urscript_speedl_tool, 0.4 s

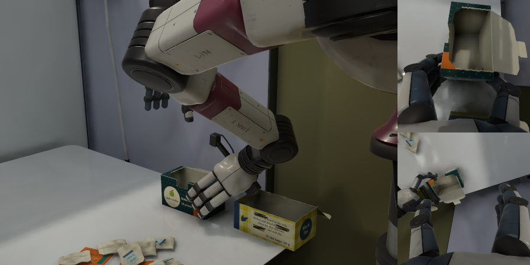R -66 241 1033, 0 100 0, -55 0 84, 126, tips 0 -75 145, 23 74 147, 0 74 147, -23 74 147. L 17 423 942, -55 71 45, 63 0 77, 67, tips 0 46 145, 23 -39 147, 0 -39 147, -23 -39 147. Camera 461, 0 28 96, 100 1 0

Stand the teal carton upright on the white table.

speedl(in_tool([-0.001, 0.001, 0.011, 0.01, -0.02, 0.00]), a=5) # right
rq_move(0) # right
set_thumb([0.000, 0.000, 0.000]) # right
set_index([0.000, 0.000, 0.000]) # right
set_middle([0.000, 0.000, 0.000]) # right
set_ring([0.000, 0.000, 0.000]) # right
speedl(in_tool([0.090, -0.070, -0.094, -0.17, 0.40, 0.15]), a=5) # left
rq_move(153) # left
set_thumb([0.000, -0.003, 0.000]) # left
set_index([0.000, 0.005, 0.000]) # left
set_middle([0.000, 0.004, 0.000]) # left
set_ring([0.000, 0.004, 0.000]) # left
